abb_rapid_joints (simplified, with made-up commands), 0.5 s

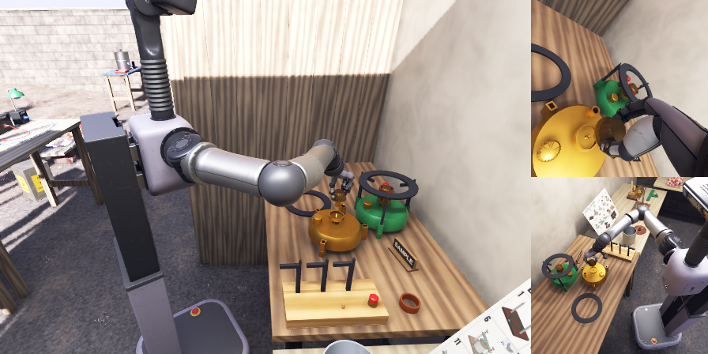R joints 114 75 59 114 65 54 -132, 509 -262 191, 0 0 -100, 100 -1 0, 33, tips 12 15 104, 20 60 105, 5 61 105, -8 36 47. Torso joints 815. Base. Camera -122 -831 697, 46 75 -48, 85 -53 -1
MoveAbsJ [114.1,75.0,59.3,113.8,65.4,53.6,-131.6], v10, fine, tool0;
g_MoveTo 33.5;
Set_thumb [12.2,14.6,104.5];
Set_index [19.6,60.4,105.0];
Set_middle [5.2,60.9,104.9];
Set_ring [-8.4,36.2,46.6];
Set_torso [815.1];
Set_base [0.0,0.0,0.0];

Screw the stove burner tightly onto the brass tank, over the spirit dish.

MoveAbsJ [111.3,73.8,57.5,112.9,62.0,49.7,-129.2], v50, fine, tool0;
g_MoveTo 18.5;
Set_thumb [14.3,36.9,99.4];
Set_index [18.4,49.8,102.3];
Set_middle [4.9,50.3,101.3];
Set_ring [-8.4,36.2,46.5];
Set_base [0.1,0.1,0.0];
